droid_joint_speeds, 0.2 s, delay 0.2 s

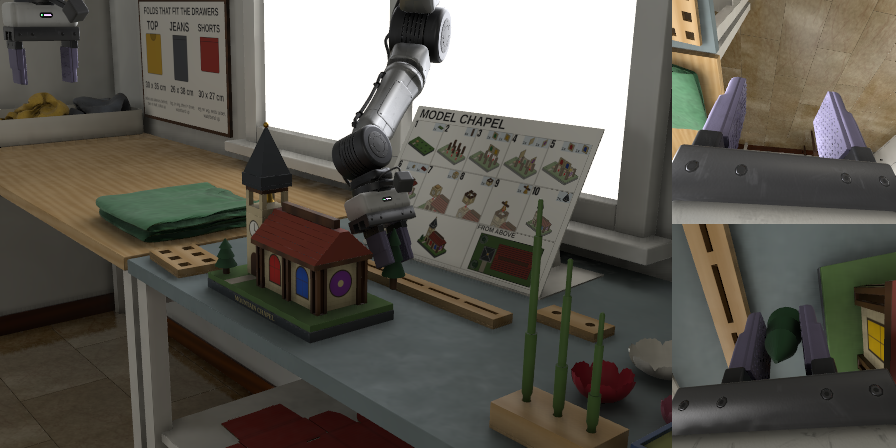R joints 20 24 -124 93 36 -52 -78, -69 -119 80, -48 1 -88, 3 100 0, 28. L joints -10 50 -22 138 40 -100 -133, 259 291 358, 0 0 -100, 2 100 0, 62. Torso joints 671. Base. Camera -982 709 459, 76 -59 -26, -61 -79 1

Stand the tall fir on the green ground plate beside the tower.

[0.22, 0.30, 0.29, 0.13, 0.34, 0.22, 0.12, 1.00, 0.00, 0.00, 0.00, 0.00, 0.00, 0.00, 0.00, 0.34, 0.000, 0.000, 0.000, 0.00]
